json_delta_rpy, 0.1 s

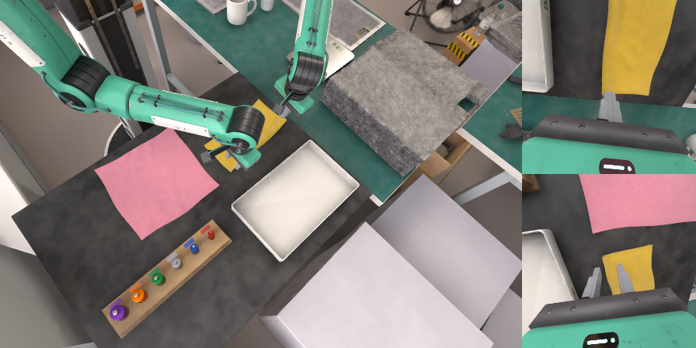R 481 16 55, -17 0 -99, -99 -2 17, 29. L 458 234 55, -15 -1 -99, -99 -2 15, 0. Base. Camera 775 -247 819, -25 34 -90, 68 73 9

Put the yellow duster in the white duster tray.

{"right": {"position": {"x": -0.3, "y": 0.0, "z": 0.2}}, "left": {"position": {"x": 3.6, "y": 1.3, "z": 0.0}, "rotation": {"roll": 0.0, "pitch": 0.2, "yaw": 0.0}}}
